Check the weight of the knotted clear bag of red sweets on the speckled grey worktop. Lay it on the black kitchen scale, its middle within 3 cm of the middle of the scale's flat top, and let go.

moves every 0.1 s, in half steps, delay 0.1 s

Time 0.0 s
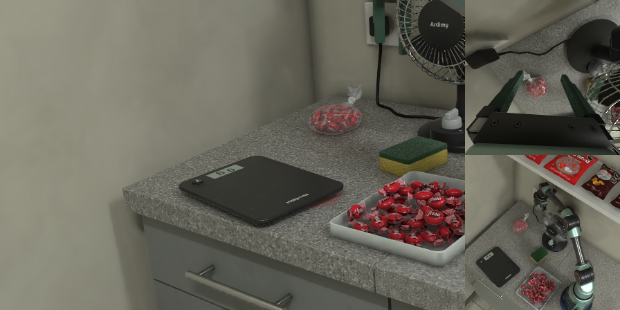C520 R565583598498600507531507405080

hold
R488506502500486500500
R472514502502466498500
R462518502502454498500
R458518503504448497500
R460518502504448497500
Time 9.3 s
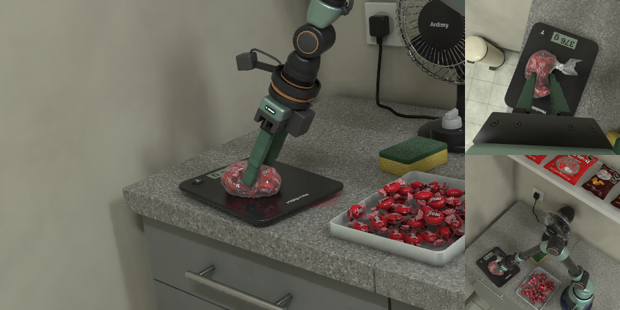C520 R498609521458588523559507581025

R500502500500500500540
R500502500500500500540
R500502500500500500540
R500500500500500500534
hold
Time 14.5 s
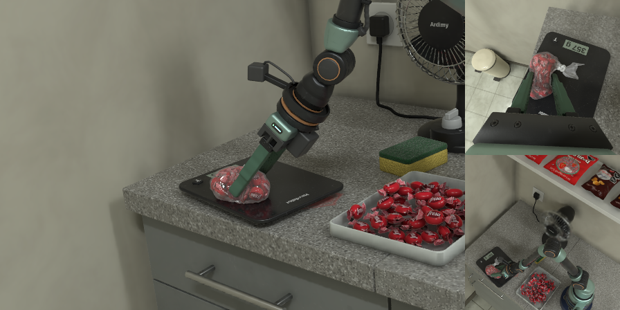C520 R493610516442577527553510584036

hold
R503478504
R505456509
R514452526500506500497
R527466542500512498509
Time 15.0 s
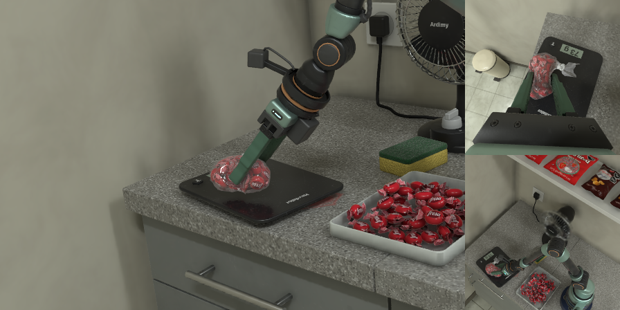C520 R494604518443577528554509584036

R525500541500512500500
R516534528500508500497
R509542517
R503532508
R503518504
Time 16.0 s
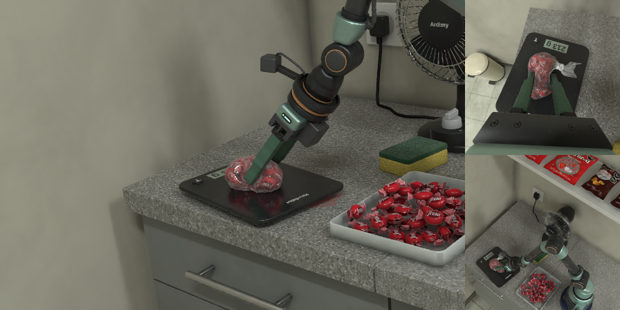C520 R499609525446578532560509579032

hold
hold
hold
hold
hold
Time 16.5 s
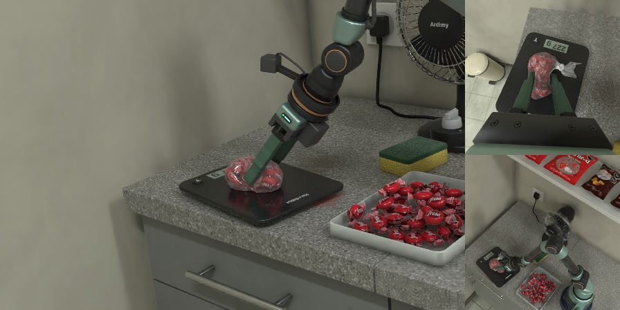C520 R499609525446578532560509579032

hold
hold
hold
hold
hold
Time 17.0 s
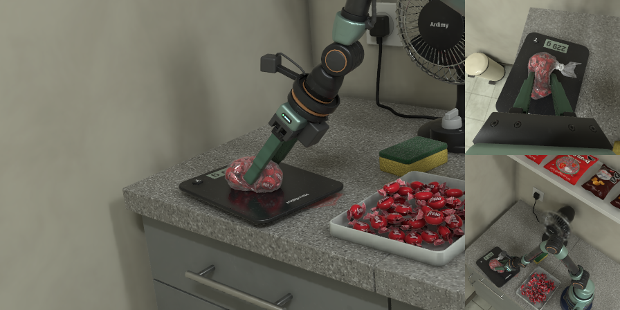C520 R499609525446578532560509579032

hold
R500502500500500500540
R500502500500500500540
R500500502500500500540
R500500502500500500521
hold
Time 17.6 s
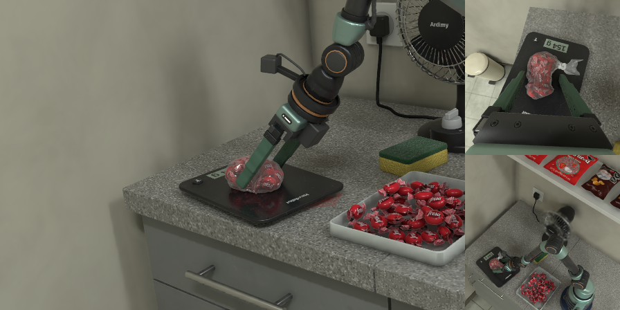C520 R499609525446578532560509579072

hold
hold
hold
R502494498
R511476494
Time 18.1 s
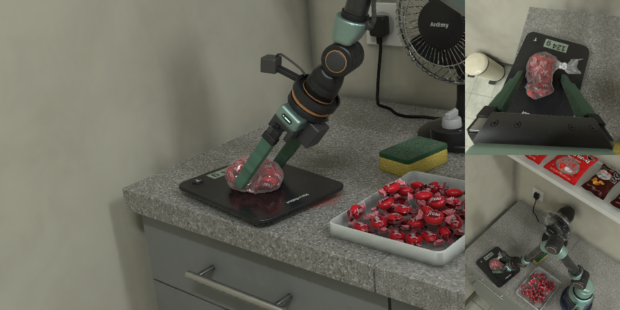C520 R499609525446578532560509579080

R519456489
R524438486
R524428486
R522426486
R519430489
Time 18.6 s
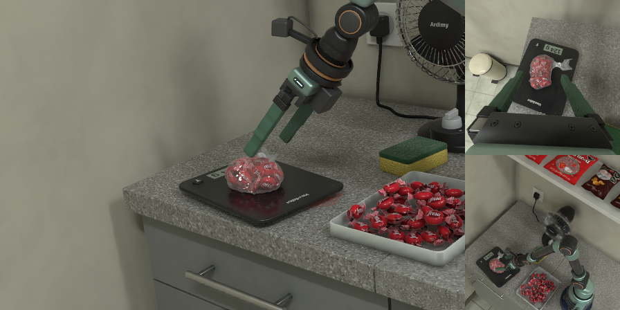C520 R504596522446578532560509579080

R513436492
R509450495
R506474497
hold
hold
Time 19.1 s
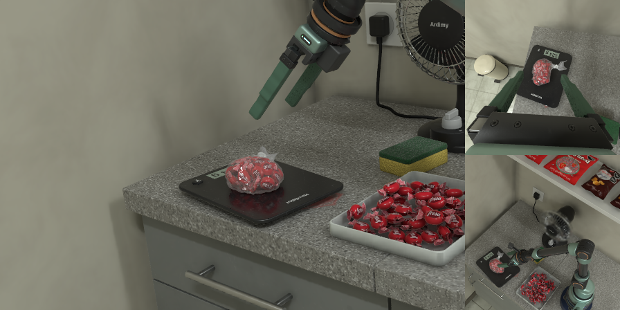C520 R507582520446578532560509579080

hold
hold
hold
hold
hold
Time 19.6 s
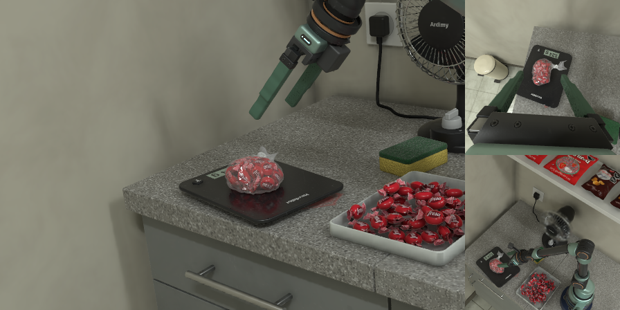C520 R507582520446578532560509579080

hold
hold
hold
hold
hold
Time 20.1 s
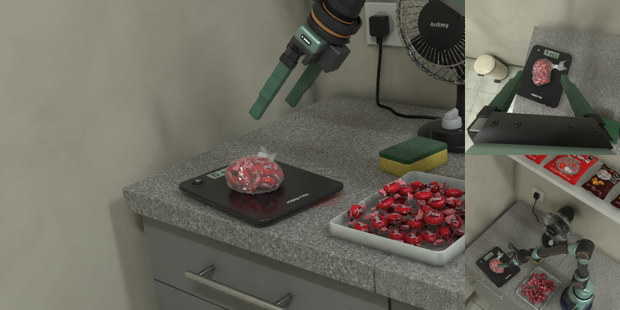C520 R507582520446578532560509579080

done
